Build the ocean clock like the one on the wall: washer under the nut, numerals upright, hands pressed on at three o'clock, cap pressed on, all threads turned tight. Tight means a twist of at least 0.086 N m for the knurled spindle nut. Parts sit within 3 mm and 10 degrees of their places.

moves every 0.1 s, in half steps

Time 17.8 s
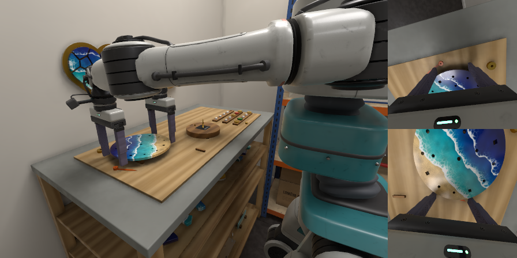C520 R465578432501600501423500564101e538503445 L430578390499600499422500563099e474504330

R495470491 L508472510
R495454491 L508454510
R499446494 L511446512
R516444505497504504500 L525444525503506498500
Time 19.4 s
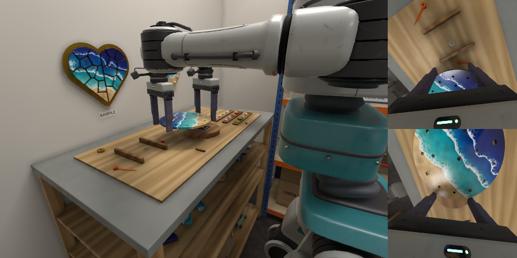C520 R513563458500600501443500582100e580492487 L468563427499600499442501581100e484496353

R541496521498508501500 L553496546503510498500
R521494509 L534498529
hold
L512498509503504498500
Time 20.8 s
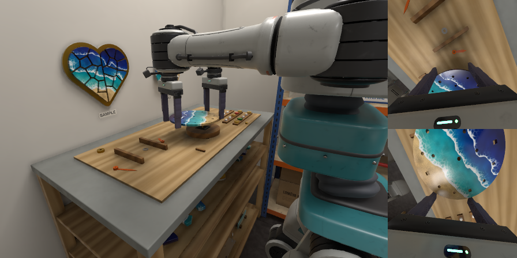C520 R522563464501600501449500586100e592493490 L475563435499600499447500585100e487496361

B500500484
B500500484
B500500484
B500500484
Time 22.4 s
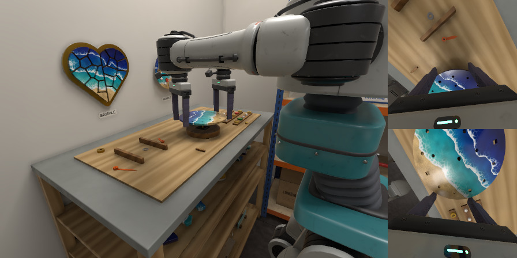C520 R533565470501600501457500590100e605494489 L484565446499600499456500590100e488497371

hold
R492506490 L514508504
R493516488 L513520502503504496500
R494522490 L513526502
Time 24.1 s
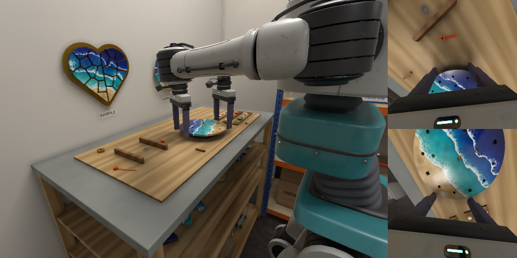C520 R533577469500600500458500591100e605499489 L484577445500600499457500590099e488504371

R521496509 L478496489
R517482506 L484480493
R506460503 L493462495
R501436502 L490448478500496500500e478470478
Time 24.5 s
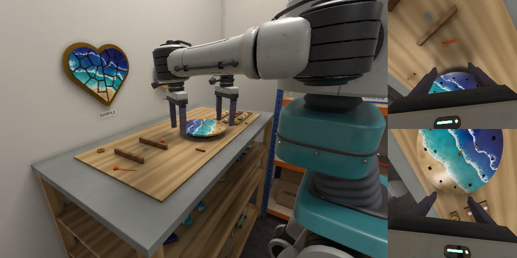C520 R536572470500600500457500591099e609497489 L480572444500600500457500590099e486502369

R500424500 L480442456500494500460e462466452
R499428498 L468458431500494500460e448474428
R499444498 L463478413500492500460
R500470500 L458488404499492498500
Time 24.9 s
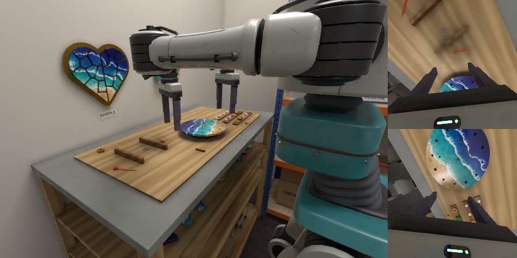C520 R536558470499600500457500591099e609491489 L474563430500600500452499588099e475496354

L457486403499492498500
L457488403499490498460
L457488403497490499470e476494408
R500500500 L458488404497490499500e483490409
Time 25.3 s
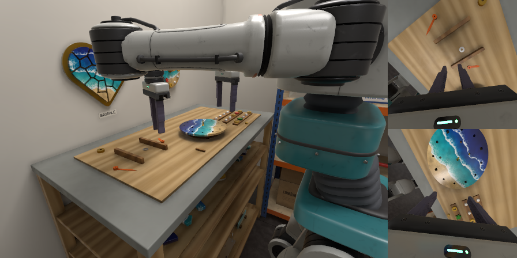C520 R536556470500600500457500591099e609491489 L465561409500600501446500584033e468496333

Re500494500 L458488404499492498500e491492409
L458488404499492498500e495494409
L458486404498492501500
L458488404498490501500
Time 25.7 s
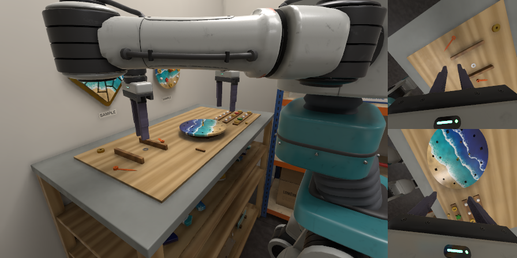C520 R536556470500600500457500591099e609490489 L455558388500600501441500581033e466494313

L458488404497490499500
L457488403499492498500
L458488404500492500500
L458490404498490501500e521496431
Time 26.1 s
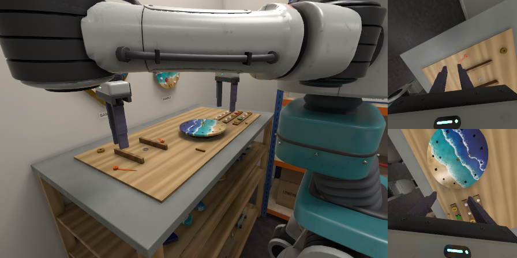C520 R536556470500600500457500591099e609490489 L446555367500600501435500576033e469495295

L461496410497492499500e521494443
L471516436499494498500
L483536466500496500500
L493528488
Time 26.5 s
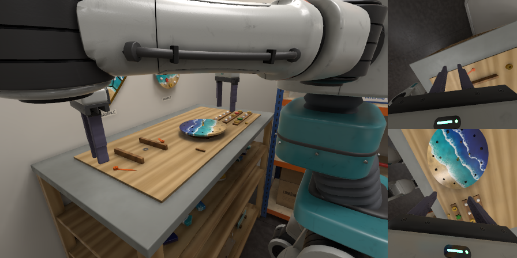C520 R536556470500600500458500591099e609490489 L439557353501600501432500573033e473495286

L499510498
hold
hold
B500500496
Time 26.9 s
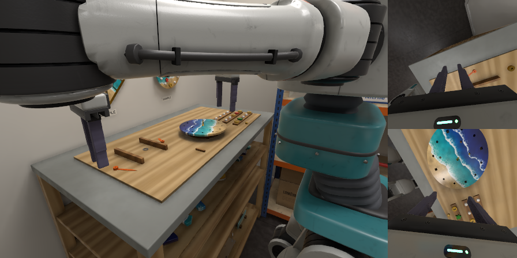C520 R536556470500600500458500591099e609490489 L439559353500600500432500573033e473496285

B500500484
B500500469
R502500503 B500500454
R504500503 L502500503 B500500442
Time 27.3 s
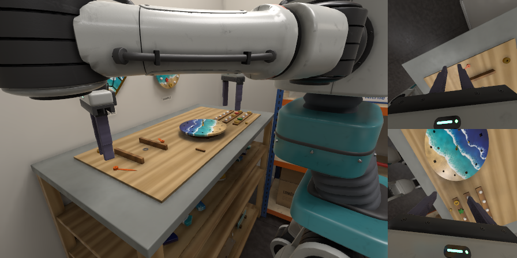C520 R544556473500600500463500593099e621490487 L439559362501600500436500577033e467496296

B500500434
L501500502 B500500431
B500500432
B500500437
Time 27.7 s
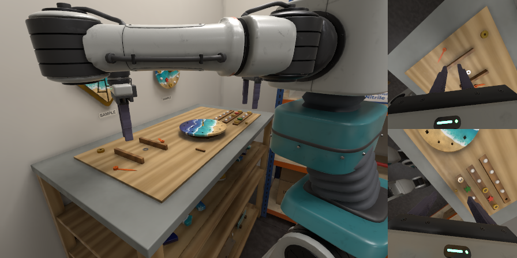C520 R571556481499600500485500599099e647490478 L444560396501600500455500589033e457496323

B500500447
B500500460
L499500498 B500500475
R497500499 B500500490
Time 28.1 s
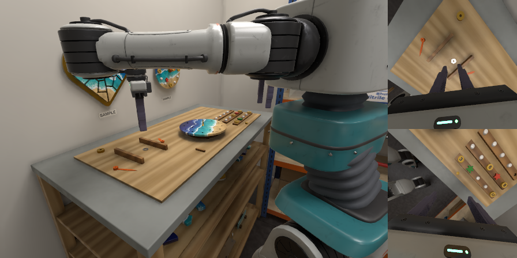C520 R587556482499600500498500600099e662490470 L451559415500600500467500594033e454496340

L498500497
R497500499
hold
hold
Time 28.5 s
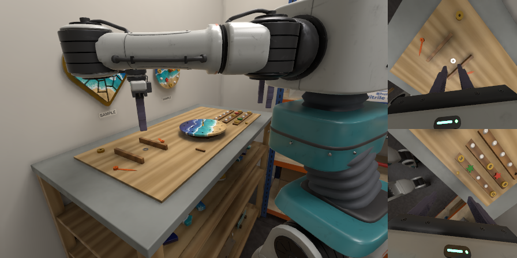C520 R587556482500600500498500600099e662490470 L451559415500600500467500594033e454496340

L500504500
L500524500
L498546501
L498568501
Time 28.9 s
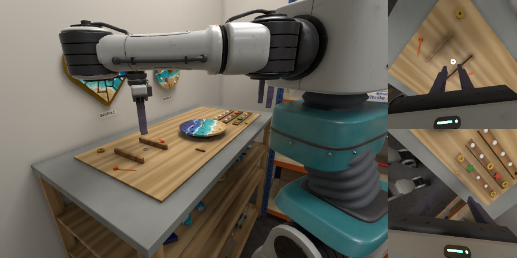C520 R587556482500600500498500600099e662490470 L451563415500600500467500594033e454497340

L499578503
L499568503
L501548502
L500526500
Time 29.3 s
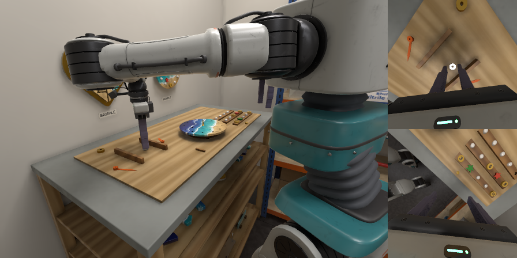C520 R587556482500600500498500600099e662490470 L450579415501600500467500595033e454502341

hold
hold
hold
L499506503
L499514503501502502467
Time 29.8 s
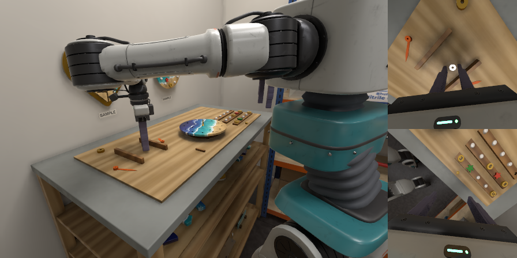C520 R587556482500600500498500600099e662490470 L450580415500600500467500594033e454502341

hold
L500504500
hold
hold
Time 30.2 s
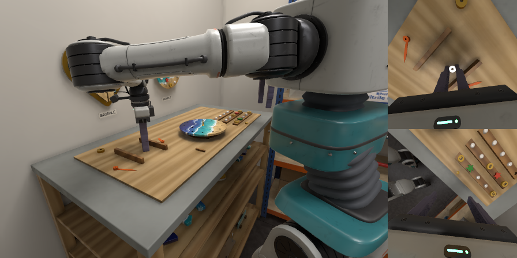C520 R587556482500600500498500600099e662490470 L450581415500600500468500595020e454502341

hold
L498482501
L501460502
L516442512
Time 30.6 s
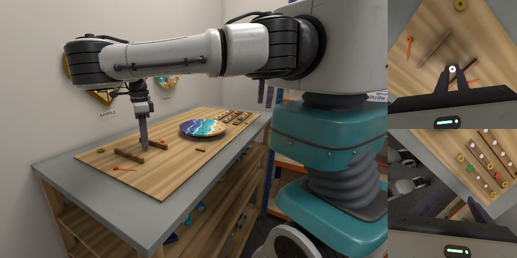C520 R587556482500600500498500600099e662490470 L451576416500600501468499595020e454501341

L534440524e499480523
L556454542e500478541
L571472554e504492557
L580482558e506496565
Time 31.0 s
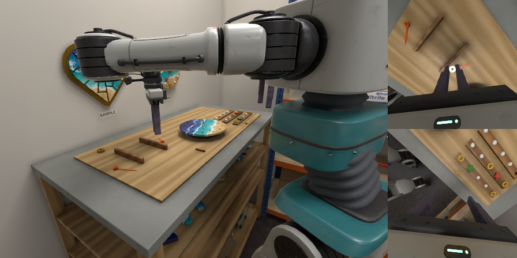C520 R587556482500600500498500600099e662490470 L461567424499600500468500595020e454498349

L580484558
L580482558
L580482558
L579484559
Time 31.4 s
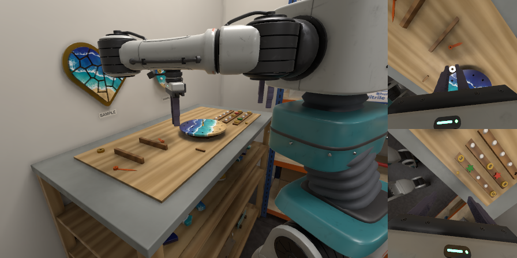C520 R587556482500600500498500600099e662490470 L481563438500600500468500595020e458497364

L579484559
L580482558e533490576
Re500498500 L580482558e539486574
L579486559e543486570
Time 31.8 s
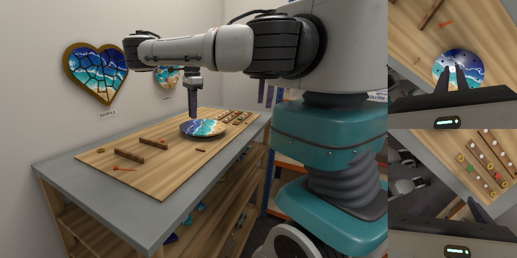C520 R587556482500600500498500600099e662490470 L499560450499600500468500595020e465495381

L574494555
L551512538
L527530519
L508528507
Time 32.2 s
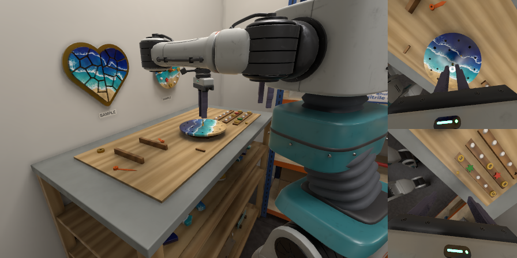C520 R587556482500600500498500600099e662491470 L509563457500600500468500595020e473496391

hold
hold
hold
L497502499
L495504498
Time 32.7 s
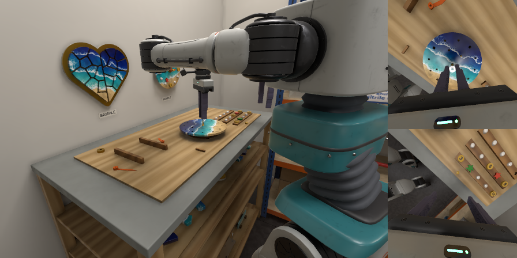C520 R587556482500600500498500600099e662491470 L508564457500600500468500595020e473497391

L496510497
L499516498
L500520500
L498518501
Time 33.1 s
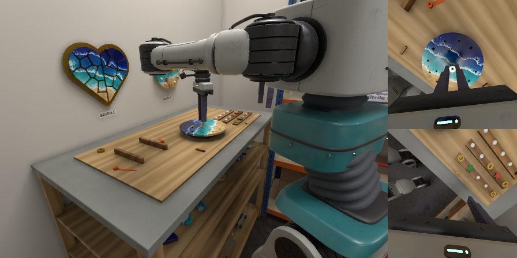C520 R587556482500600500498500600099e662491470 L508567457500600500468500595020e473498390

L500512500
hold
hold
hold
L500508500
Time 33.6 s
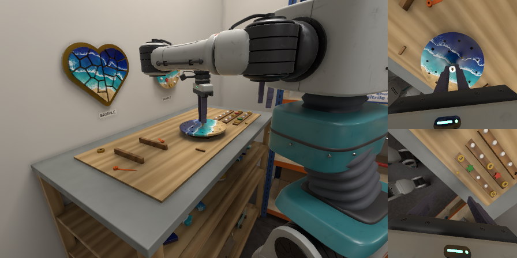C520 R587556482500600500498500600099e662491470 L508568457500600500468500595020e473499390

L500518500
L500524500
L500522500500500500511
L500512500
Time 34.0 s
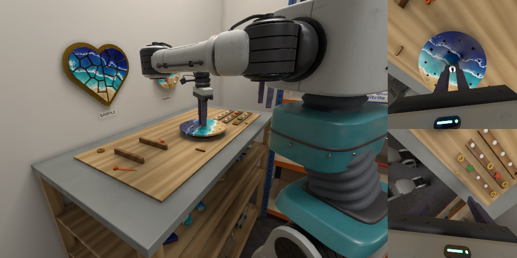C520 R587556482500600500498500600099e662491470 L508573457500600500468499595020e473501390

hold
hold
L500494500
L500462500
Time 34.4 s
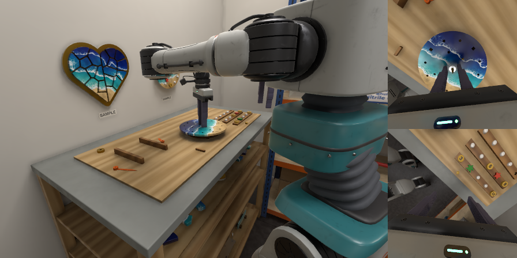C520 R587556482500600500498500600099e662491470 L508573457500600500468500595031e473502391

L497430499500498500500
L479428491500490500500
L460446481500482500508e479472475
L441476473500474500500e472482463
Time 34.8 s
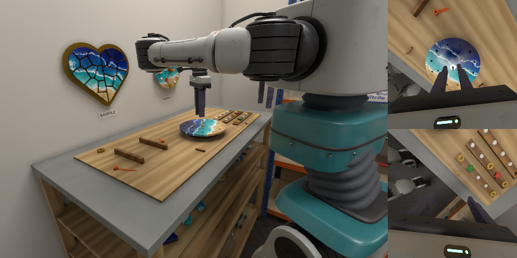C520 R587556482500600500498500600099e662490470 L504559455500600501461499592031e470495388

L429500466499466498500e467498454
L422512463499464498500e468508451
L421512466500464500500e470502446
L423512465498464501500
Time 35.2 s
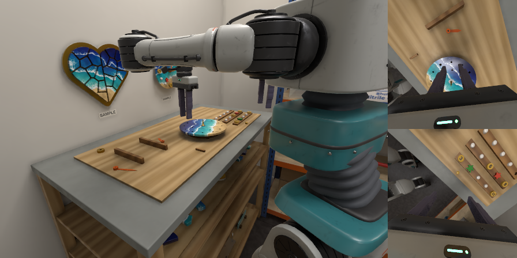C520 R587557482500600500498500600099e662490470 L489560449500600500442500581039e463495376

L423510465498464501500
L422512463500464500500
L422514463500466500500
L423512465500466500500
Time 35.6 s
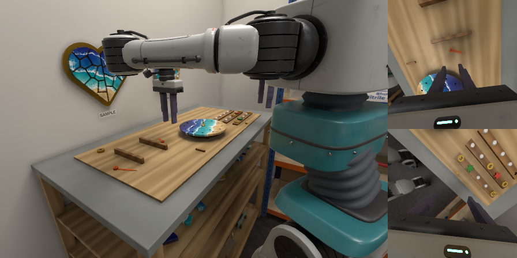C520 R587556482500600500498500600099e662490470 L472562441500600500422500562039e458497366

L423510465500464500500
L421512466499464503500
L421512466499464503500e491496468
L423510465500464500500
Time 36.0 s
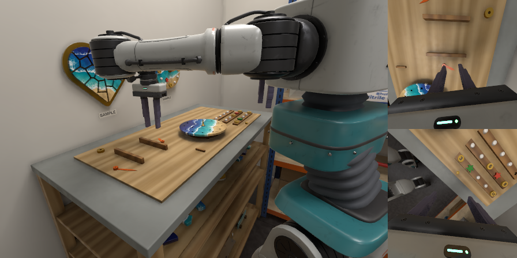C520 R587556482500600500498500600099e662490470 L453565433500600500407500536039e456498358

L423510465500464500500
L422512463500466500500
L423512465500466500500
L423512465501464502500
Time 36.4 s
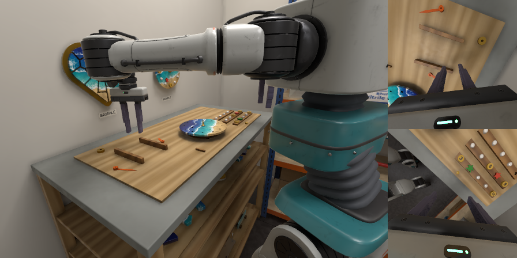C520 R587556482500600500498500600099e662490470 L438567426501600500401501513039e455499352

L423512465499464503500
L421512464498464501500
L423512465500464500500
L423514465501466502500e499498507
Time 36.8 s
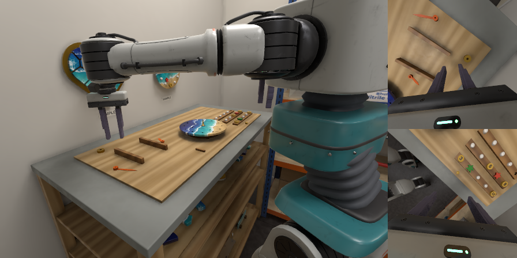C520 R587556482500600500498500600099e662490470 L419570418501600500402501483039e455500352

L427520467501468502500
L449532478501476502500
L474542490498488501500
L488528495498496501500
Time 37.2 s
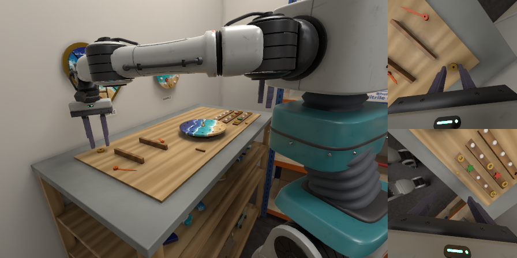C520 R587556482500600500498500600099e662490470 L408577412501600500406501465039e455502355

L497510499
hold
hold
L499512503
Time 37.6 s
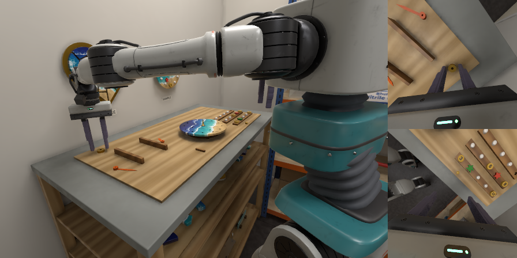C520 R587556482500600500498500600099e662490470 L408578412500600500406500465039e456502355

L498522505
L500516504500500500461
hold
hold
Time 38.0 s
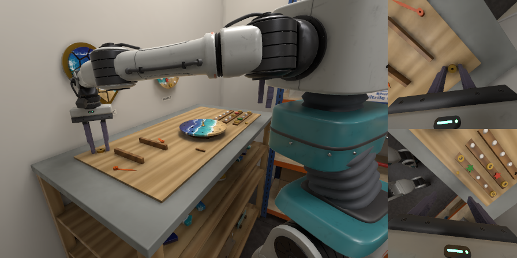C520 R587556482500600500498500600099e662490470 L407581413500600500406500465039e456504357

L500500500
hold
hold
L500490500
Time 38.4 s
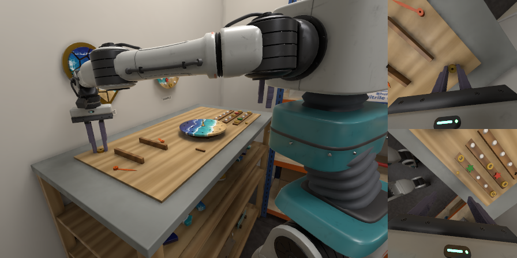C520 R587556482500600500498500600099e662490470 L407581413500600500406500465026e456504357

L500474500
L510454506
L530442513500498500500
L555450524
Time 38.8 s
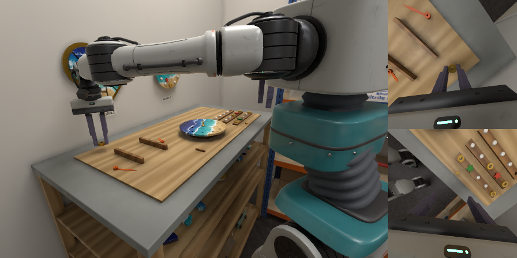C520 R587556482500600500498500600099e662490470 L410572414500600500407500464026e455500354

L579468534500498500500
L592482542499496498500e499488494
L595488543e501488502
L597490542501496497500
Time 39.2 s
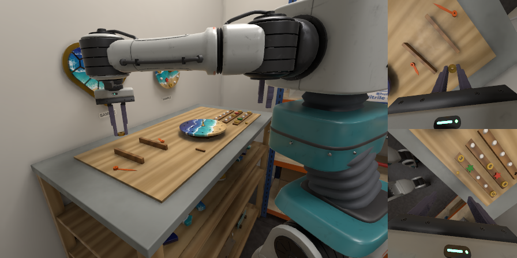C520 R587556482500600500498500600099e662490470 L429567423499600500407499462026e455498352

L597488542
L595488543499496498500
L595488543
L595488543500496500500
